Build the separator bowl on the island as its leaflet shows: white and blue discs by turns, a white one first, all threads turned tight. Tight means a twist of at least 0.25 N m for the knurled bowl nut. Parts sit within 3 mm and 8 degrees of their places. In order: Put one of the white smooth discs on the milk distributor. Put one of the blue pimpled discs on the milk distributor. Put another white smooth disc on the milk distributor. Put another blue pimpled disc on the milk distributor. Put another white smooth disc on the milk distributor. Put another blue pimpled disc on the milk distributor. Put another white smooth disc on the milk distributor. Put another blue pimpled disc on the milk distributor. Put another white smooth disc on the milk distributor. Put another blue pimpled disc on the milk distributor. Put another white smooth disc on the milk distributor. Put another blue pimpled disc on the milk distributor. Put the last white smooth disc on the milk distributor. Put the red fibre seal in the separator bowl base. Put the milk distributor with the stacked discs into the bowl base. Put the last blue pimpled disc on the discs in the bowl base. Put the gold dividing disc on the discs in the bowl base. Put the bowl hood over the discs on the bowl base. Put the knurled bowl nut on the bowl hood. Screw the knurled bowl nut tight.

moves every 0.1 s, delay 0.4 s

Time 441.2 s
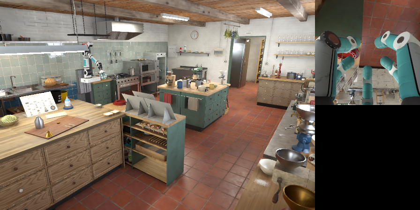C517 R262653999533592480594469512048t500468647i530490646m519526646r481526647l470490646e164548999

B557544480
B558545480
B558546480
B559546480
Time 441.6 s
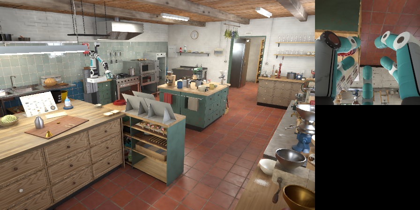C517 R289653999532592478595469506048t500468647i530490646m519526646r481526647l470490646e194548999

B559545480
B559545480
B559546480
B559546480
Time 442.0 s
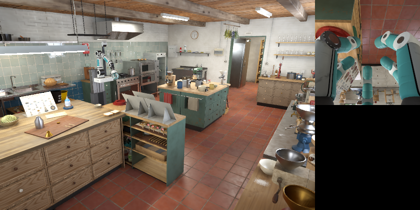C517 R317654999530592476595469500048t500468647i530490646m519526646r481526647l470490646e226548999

B558545480
B558545480
B558545480
B557545481
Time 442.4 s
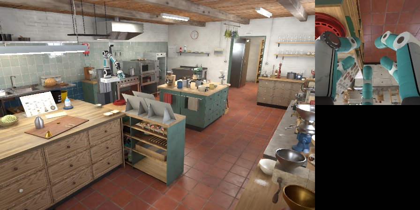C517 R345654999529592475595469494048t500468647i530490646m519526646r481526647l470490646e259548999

B556544481
B555543481
B554542482
B553541482
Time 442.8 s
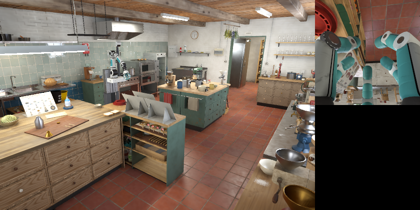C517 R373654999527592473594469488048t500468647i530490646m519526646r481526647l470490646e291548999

B552540482
B551539483
B549538483
B547537484
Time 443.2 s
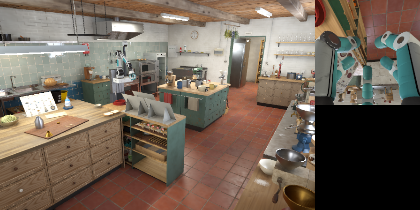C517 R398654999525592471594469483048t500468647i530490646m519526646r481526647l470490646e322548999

B546536485
B544535485
B542533485
B540531486
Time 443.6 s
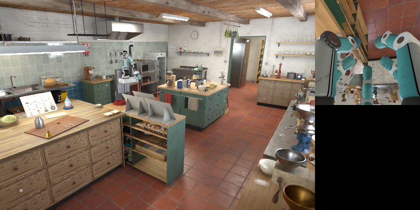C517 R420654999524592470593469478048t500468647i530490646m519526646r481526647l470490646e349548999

B538530487
B536529488
B534527489
B531524489
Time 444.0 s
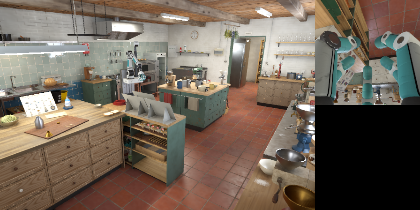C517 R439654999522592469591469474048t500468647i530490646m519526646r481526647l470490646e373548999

B529523490
B527521491
B524519492
B521517492
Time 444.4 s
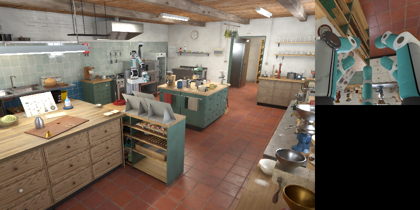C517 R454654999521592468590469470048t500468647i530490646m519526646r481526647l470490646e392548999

B519515493
B517513494
B514511495
B511509496
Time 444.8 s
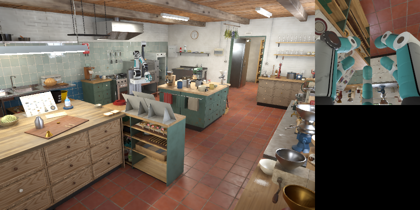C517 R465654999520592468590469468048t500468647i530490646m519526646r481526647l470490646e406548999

B508507497
B506505498
B503503499
B502501500
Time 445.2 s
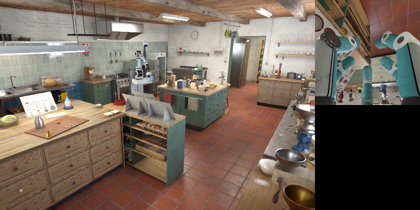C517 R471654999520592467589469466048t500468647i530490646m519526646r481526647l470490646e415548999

B502501500
B504502500
B507504500
B510505500
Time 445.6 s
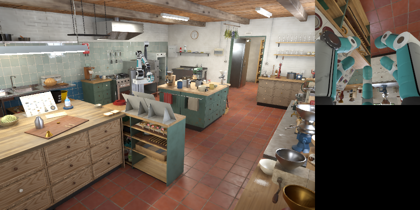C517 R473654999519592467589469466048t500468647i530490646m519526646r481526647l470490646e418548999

B512506499
B514507499
B516509499
B519510499
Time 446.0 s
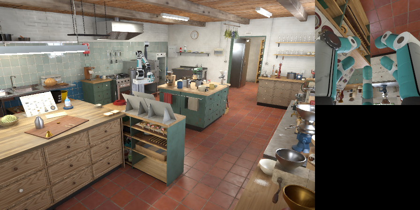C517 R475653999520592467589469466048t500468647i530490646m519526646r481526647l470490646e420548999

B521511499
B524512499
B526513498
B528514498
